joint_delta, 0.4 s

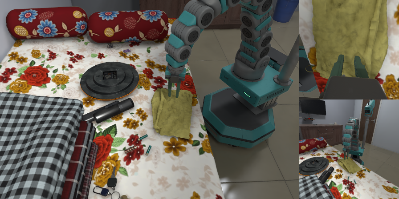R joints -2 9 -1 22 2 22 -47, 574 30 55, 0 0 -100, 76 -64 1, 22. Torso joints 211. Camera 1035 641 771, -35 -62 -70, -87 49 -1

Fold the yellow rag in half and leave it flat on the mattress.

R513473514542475472458504
